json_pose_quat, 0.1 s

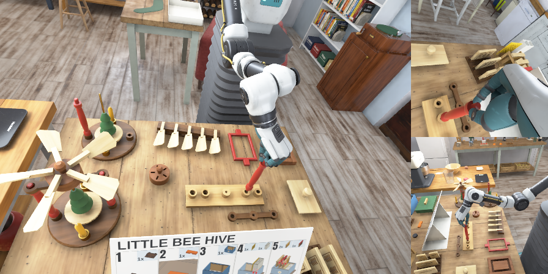R 642 -113 225, 0 0 -100, 74 67 0, 1, tips 15 33 125, 16 55 126, 7 44 64, -10 41 57, -22 41 52. Base. Camera 976 -423 714, -64 21 -74, 13 98 17
{"arm": {"position": [0.642, -0.113, 0.225], "rotation": [0.001, -0.404, -0.915, 0.001], "gripper": 0.001, "thumb": [0.015, 0.033, 0.125], "index": [0.016, 0.055, 0.126], "middle": [0.007, 0.044, 0.064], "ring": [-0.010, 0.041, 0.057], "little": [-0.022, 0.041, 0.052]}, "base": [0.000, 0.000, 0.000]}

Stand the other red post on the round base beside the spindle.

{"arm": {"position": [0.640, -0.117, 0.225], "rotation": [0.002, -0.412, -0.911, 0.001], "gripper": 0.000, "thumb": [0.016, 0.046, 0.120], "index": [0.018, 0.043, 0.122], "middle": [0.007, 0.045, 0.063], "ring": [-0.011, 0.042, 0.056], "little": [-0.021, 0.041, 0.051]}}
